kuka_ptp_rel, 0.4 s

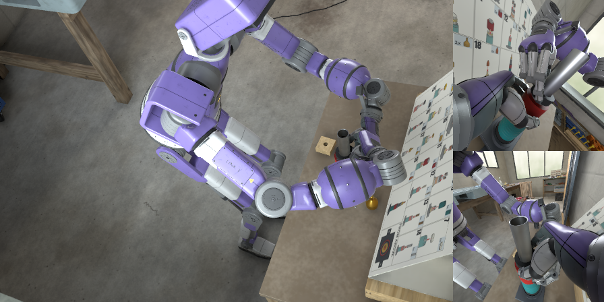R joints 84 23 -56 67 108 -100 -38, 438 -52 185, -64 -2 -77, -5 100 1, 31, tips 15 15 124, 15 77 125, 7 44 72, -10 40 64. L joints 48 16 -27 83 95 -69 0, 436 -49 137, -59 -73 -34, -78 63 -1, 54, tips 16 -13 124, 24 -82 125, 6 -81 126, -10 -43 55. Torso joints 432. Base. Camera 709 -817 1527, -38 42 -82, 91 35 -23

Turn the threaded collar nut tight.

R: PTP_REL {A1 -15.12, A2 20.74, A3 6.42, A4 31.83, A5 -8.76, A6 35.48, A7 36.19}
R: GRIP(15.0)
R: SET_thumb({thumb_x -0.1, thumb_y 3.3, thumb_z -1.2})
R: SET_index({index_x -0.6, index_y -3.0, index_z -1.1})
R: SET_middle({middle_x 0.0, middle_y 0.1, middle_z -2.7})
R: SET_ring({ring_x 0.0, ring_y 0.0, ring_z -2.6})
L: PTP_REL {A1 -0.01, A2 -0.02, A3 0.04, A4 -0.28, A5 0.11, A6 -0.07, A7 -0.23}
L: GRIP(38.7)
